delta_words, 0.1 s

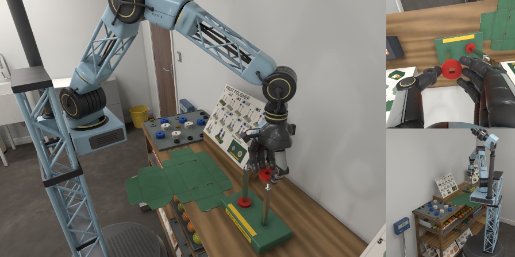R 213 471 612, -1 100 0, -23 -1 97, 46, tips 0 -33 176, 30 28 177, 0 37 179, -30 27 177. Base. Camera 740, -2 45 89, 100 5 0

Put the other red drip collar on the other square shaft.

R right 3 down 5 near 10 tipaway 0 close 15t500506499i500500500m500491498r500499500 B500500500
